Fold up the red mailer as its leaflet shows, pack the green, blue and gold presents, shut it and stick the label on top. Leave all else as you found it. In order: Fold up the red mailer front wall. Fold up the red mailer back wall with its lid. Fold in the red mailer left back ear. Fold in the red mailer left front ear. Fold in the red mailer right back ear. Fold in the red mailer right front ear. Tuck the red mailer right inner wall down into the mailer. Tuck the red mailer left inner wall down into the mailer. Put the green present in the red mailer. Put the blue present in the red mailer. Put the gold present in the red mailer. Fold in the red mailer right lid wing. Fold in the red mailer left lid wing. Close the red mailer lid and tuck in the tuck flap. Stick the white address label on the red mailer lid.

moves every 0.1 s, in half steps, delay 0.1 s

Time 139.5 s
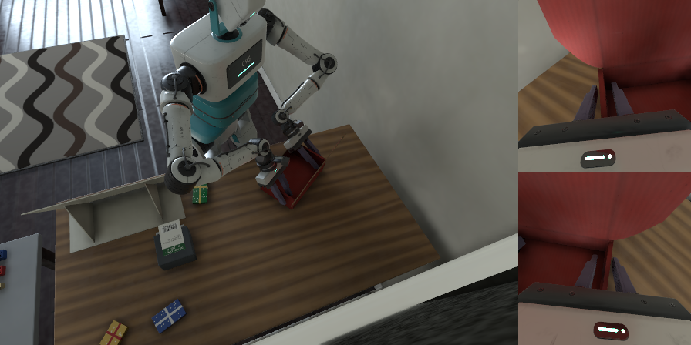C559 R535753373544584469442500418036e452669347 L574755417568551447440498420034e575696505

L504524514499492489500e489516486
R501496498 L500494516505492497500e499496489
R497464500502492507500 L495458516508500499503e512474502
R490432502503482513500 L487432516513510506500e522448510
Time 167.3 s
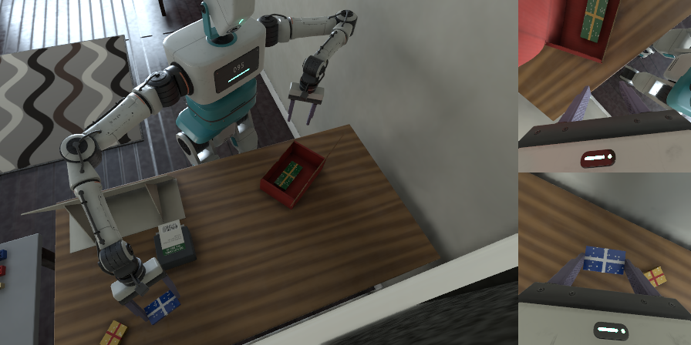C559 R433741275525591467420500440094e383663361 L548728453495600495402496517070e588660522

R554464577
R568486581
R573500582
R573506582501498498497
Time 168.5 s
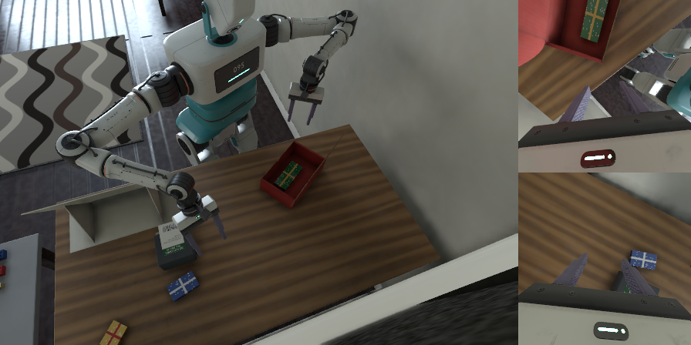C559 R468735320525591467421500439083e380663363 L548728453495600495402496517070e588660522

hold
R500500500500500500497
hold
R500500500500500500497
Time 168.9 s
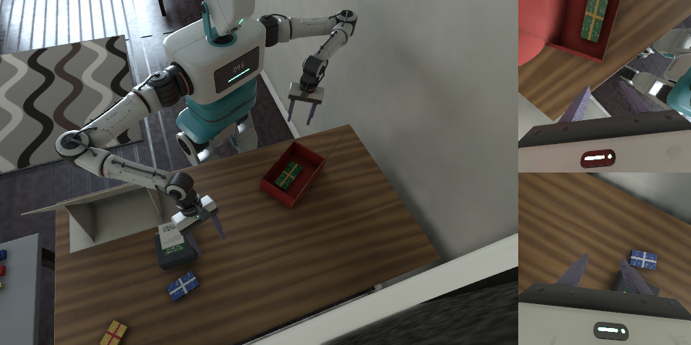C559 R467735320525591468421500439077e379663363 L548728453495600495402496517070e588660522

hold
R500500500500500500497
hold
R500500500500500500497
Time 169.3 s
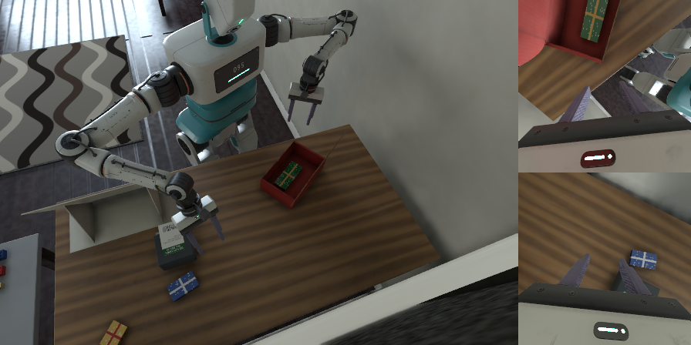C559 R467735320525591468421500439071e379663363 L548728453495600495402496517070e588660522

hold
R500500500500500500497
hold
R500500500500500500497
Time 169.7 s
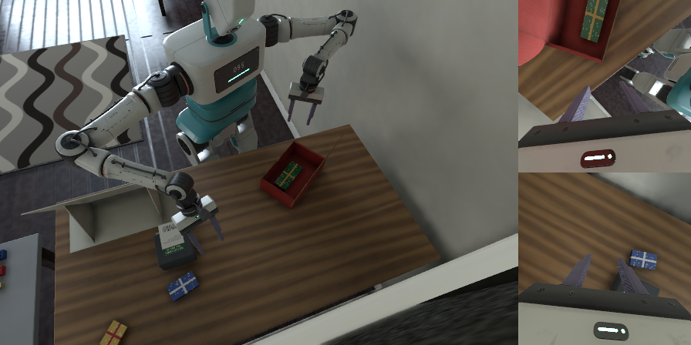C559 R467735320525591468421500439065e379663363 L548728453495600495402496517070e588660522

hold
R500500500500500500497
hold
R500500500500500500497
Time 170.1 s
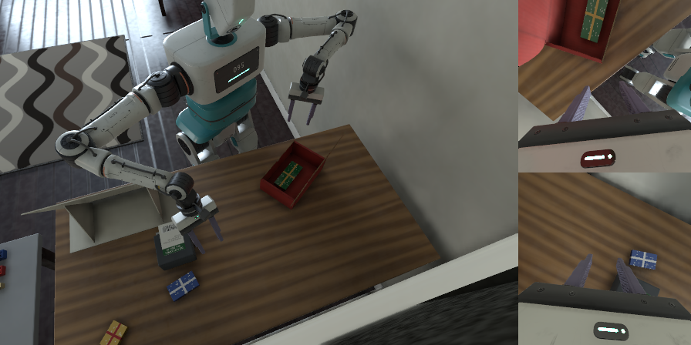C559 R467735320525591468421500439059e379663363 L548728453495600495402496517070e588660522

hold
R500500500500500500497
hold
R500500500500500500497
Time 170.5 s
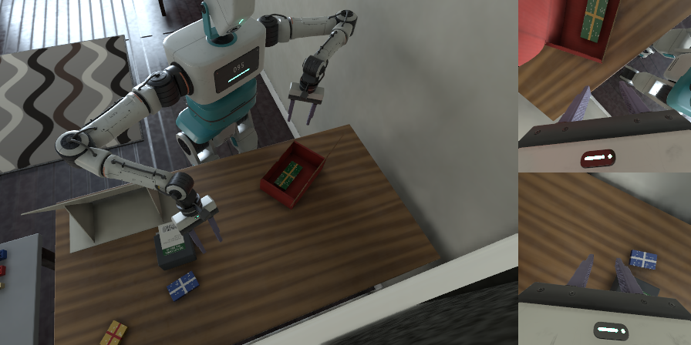C559 R467735320525591468421500439053e379663363 L548728453495600495402496517070e588660522

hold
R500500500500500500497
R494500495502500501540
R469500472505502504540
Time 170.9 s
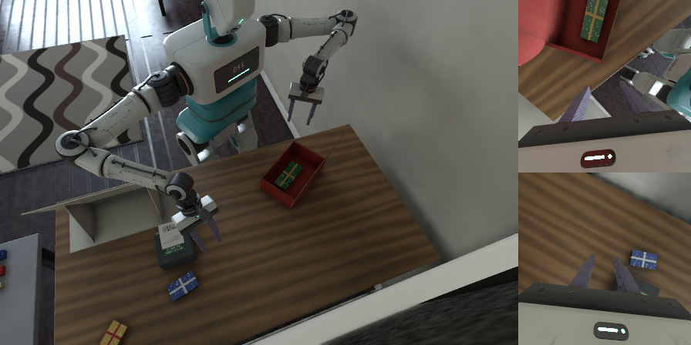C559 R467735320525591468421500439047e379663363 L548728453495600495402496517070e588660522

R442498451508504506540
R431498442511504506540
R431498442511504506540
R433500443509504508540
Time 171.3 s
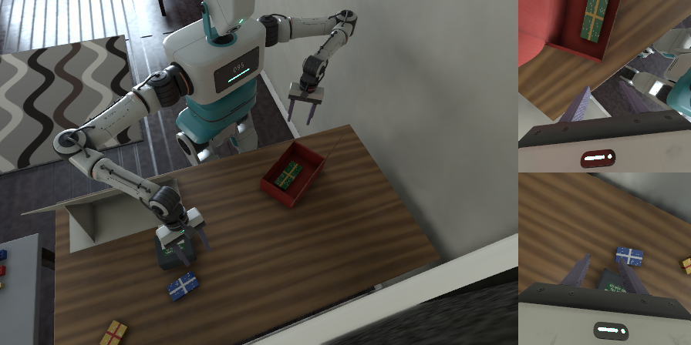C559 R455734309520594473419501441078e377663365 L548728453495600495402496517070e588660522

R434504444509504508538
R443520449509502508500
R457532458506502505500
R479522475502502504500
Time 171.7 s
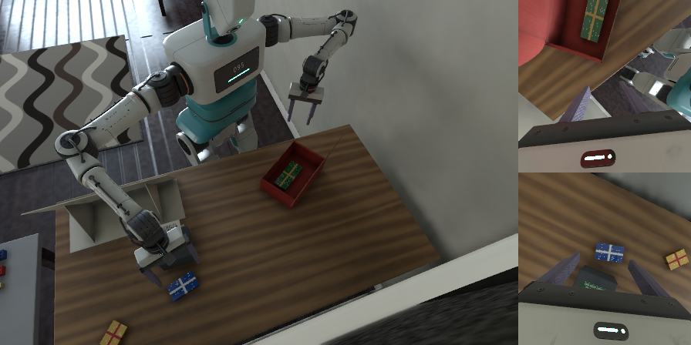C559 R443737297515597480418501442125e379663363 L548728453495600495402496517070e588660522

R493506492
hold
R500500500
hold
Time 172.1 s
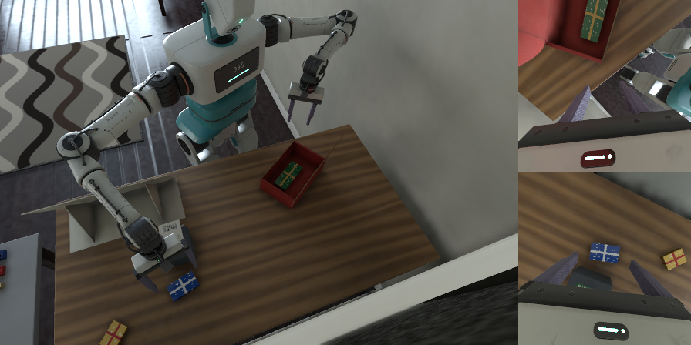C559 R441739295514597480418500443125e380663362 L548728453495600495402496517070e588660522

hold
R500506500
R502534494
R505564491
R506578489
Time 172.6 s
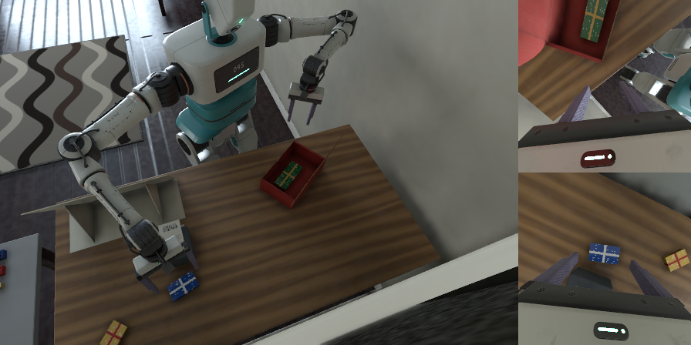C559 R441744294514597480418500443125e381663362 L548728453495600495402496517070e588660522

R506576489500500500477e526508480
R508564491e527504483
R506546492
R503526497
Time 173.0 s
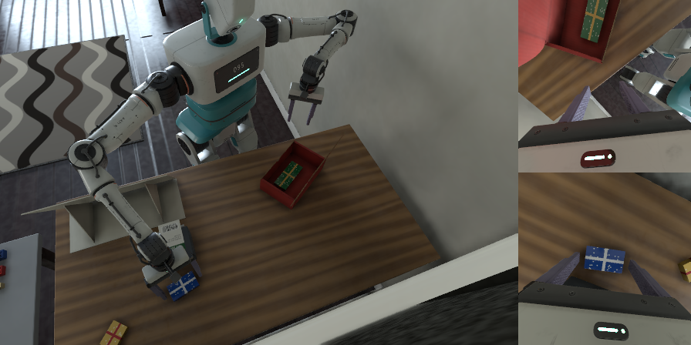C559 R443759292514597480418500443108e387665358 L548728453495600495402496517070e588660522

R498508499
R500500500
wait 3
R500500500500500500497
hold
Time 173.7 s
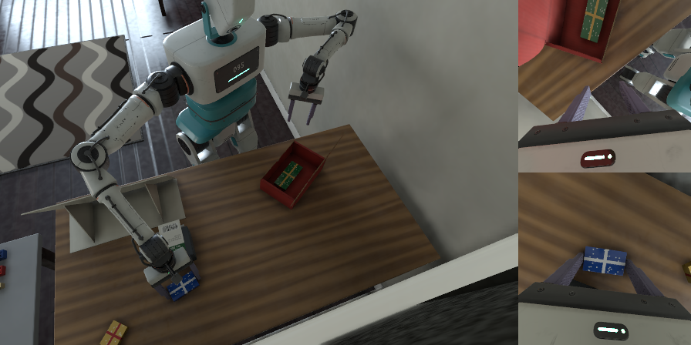C559 R443761292514597480418500443102e389666357 L548728453495600495402496517070e588660522

hold
R500500500500500500497
hold
R500500500500500500497
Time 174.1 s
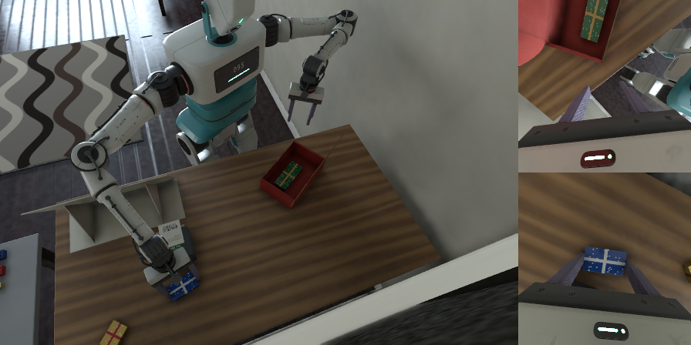C559 R443762292514597480418500443095e389666357 L548728453495600495402496517070e588660522

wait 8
R499490502
R497472503
R495448506
R494424511
